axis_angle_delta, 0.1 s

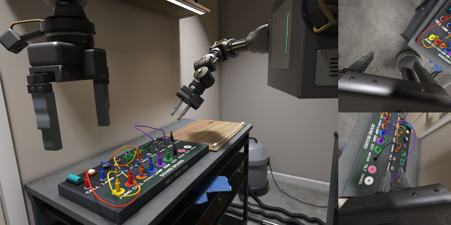R 476 -181 182, 52 50 -70, 77 9 64, 22. L 490 400 284, 0 0 -100, 0 -100 0, 110. Base. Camera 276 676 364, 26 -95 -19, -97 -25 -5

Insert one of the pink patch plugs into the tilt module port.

right position: 2.1 -3.9 0.2; rotation: -0.43 -0.52 0.74 19.0
left position: 0.0 0.0 0.0
base: 0.0 0.0 0.0
